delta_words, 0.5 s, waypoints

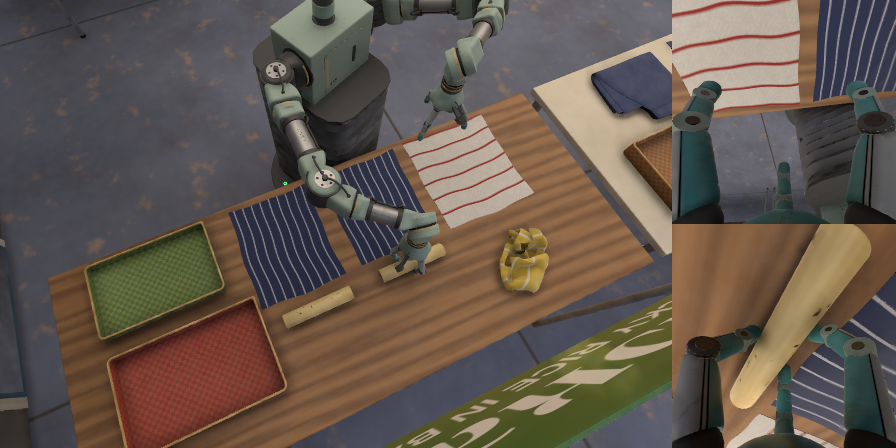R 242 1177 351, 4 99 -10, -41 10 91, 59, tips 0 -38 147, 32 19 147, -32 19 147. L 318 985 739, 0 100 0, -68 0 -73, 142, tips 0 82 147, 71 -41 147, -71 -41 147. Base. Camera 1203, 0 93 37, 100 -1 0

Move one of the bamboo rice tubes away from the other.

R right 0 close 22t500500500i492495500m509495500 L right 0 tipaway 0 B500500500
